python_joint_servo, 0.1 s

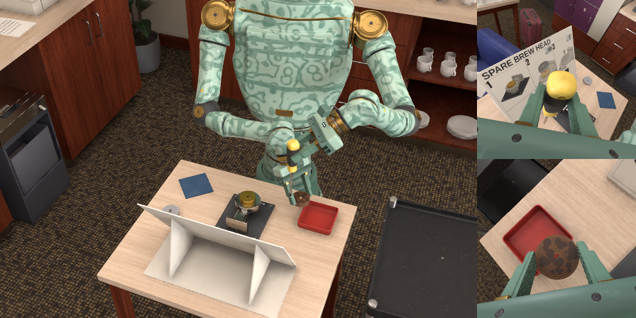R joints 38 6 -70 94 48 -86 -129, 402 99 98, 34 38 -86, 74 -67 0, 56. L joints 55 28 -29 99 104 -92 8, 543 85 399, 34 -75 -56, -91 -42 1, 32. Torso joints 457. Base. Camera 1627 203 1342, -73 -18 -66, -22 97 -2
right.servo_j([0.671, 0.111, -1.223, 1.644, 0.837, -1.496, -2.256])
right.gripper.move(0.056)
left.servo_j([0.968, 0.483, -0.511, 1.724, 1.817, -1.611, 0.145])
left.gripper.move(0.032)
torso.move(0.457)
base.move(0.000, 0.000, 0.000)

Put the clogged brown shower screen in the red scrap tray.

right.servo_j([0.687, -0.031, -1.262, 1.489, 0.774, -1.450, -2.241])
right.gripper.move(0.046)
left.gripper.move(0.000)
